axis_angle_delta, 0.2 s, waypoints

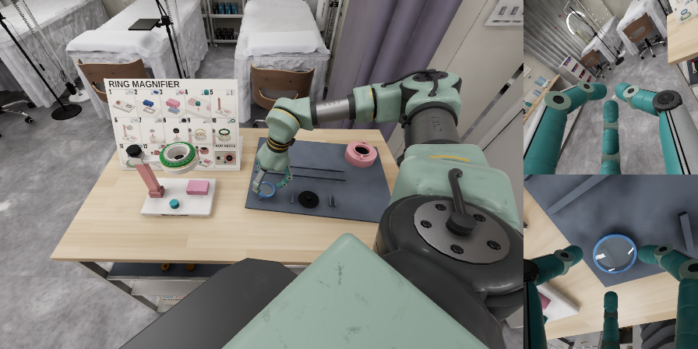R 427 -358 860, 11 15 -98, -96 28 -6, 68, tips 0 -42 146, 36 20 146, -36 21 146. L 256 474 1122, 96 -27 -10, -28 -94 -18, 12, tips 0 14 147, 12 -7 146, -13 -7 146. Base. Head -40 49. Camera 82 -50 1422, 50 -42 -75, -64 -77 0

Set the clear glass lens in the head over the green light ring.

right position: -0.1 0.0 -2.5; rotation: 0.21 -0.97 -0.09 2.7; gripper: 6.8; thumb: 0.0 0.0 0.0; index: 0.0 0.0 0.0; middle: 0.0 0.0 0.0
left position: 0.0 0.0 0.0; rotation: -0.96 0.07 0.26 0.1; gripper: 1.2; thumb: 0.0 0.0 0.0; index: 0.0 0.0 0.0; middle: 0.0 0.0 0.0
base: 0.0 0.0 0.0
